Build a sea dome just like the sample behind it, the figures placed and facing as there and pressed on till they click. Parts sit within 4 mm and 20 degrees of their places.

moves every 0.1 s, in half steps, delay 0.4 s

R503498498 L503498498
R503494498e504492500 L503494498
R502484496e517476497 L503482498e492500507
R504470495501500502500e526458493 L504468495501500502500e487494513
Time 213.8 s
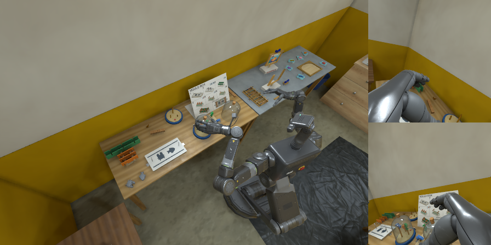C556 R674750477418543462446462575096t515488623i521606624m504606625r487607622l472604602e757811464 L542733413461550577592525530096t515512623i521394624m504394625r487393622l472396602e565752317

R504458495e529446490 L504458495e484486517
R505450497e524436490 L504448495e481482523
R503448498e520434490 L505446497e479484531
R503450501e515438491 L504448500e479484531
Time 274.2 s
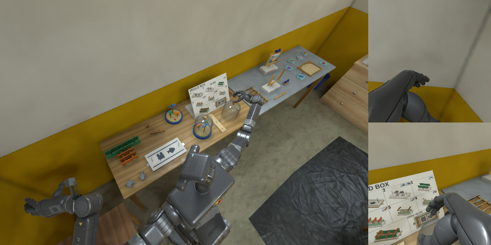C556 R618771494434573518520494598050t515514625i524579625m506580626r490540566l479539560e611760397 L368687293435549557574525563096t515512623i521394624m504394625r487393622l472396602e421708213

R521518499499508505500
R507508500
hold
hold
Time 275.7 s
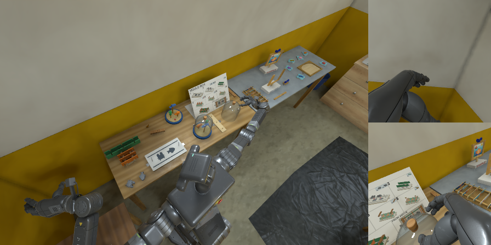C556 R631781494428565526534500594050t515514625i524579625m506580626r490540566l479539560e613757397 L369687293435549557574525563096t515512623i521394624m504394625r487393622l472396602e421708213

R459518513
R462514511
R473508509
R479504508
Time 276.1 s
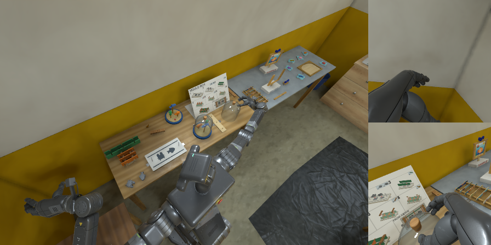C556 R626784496428565526533500594050t515514625i524579625m506580626r490540566l479539560e610761397 L368687293435549557574525563096t515512623i521394624m504394625r487393622l472396602e421708213

hold
R494500501
hold
Rt500505500i500495500m500495500
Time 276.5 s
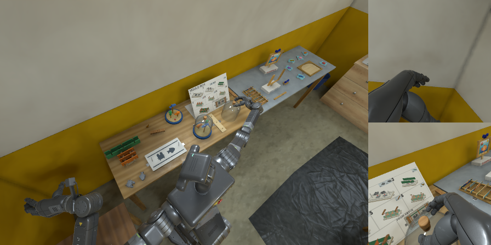C556 R620786498428565526534500594050t515514625i524579625m506580626r490540566l479539560e607764397 L368687293435550557574525563096t515512623i521394624m504394625r487393622l472396602e421708213

hold
R497498499t500505500i500495500m500494500
Rt500505500i500495500m500494500
Rt500505500i500494500m500494500
Rt500504500i500494500m500494500
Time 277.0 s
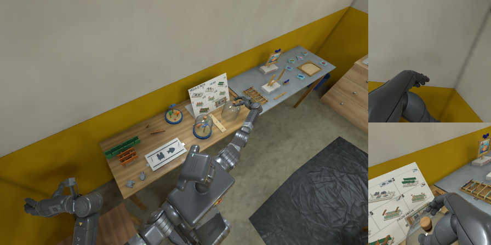C556 R620786499428565526534500594043t515517625i524575626m506576626r490540566l479539560e607764397 L368687293435549557574525563096t515512623i521394624m504394625r487393622l472396602e421708213

Rt500505500i500494500m500494500
Rt500505500i500494500m500494500
Rt500502500i500494500m500494500
Rt500500499i500494500m500494500
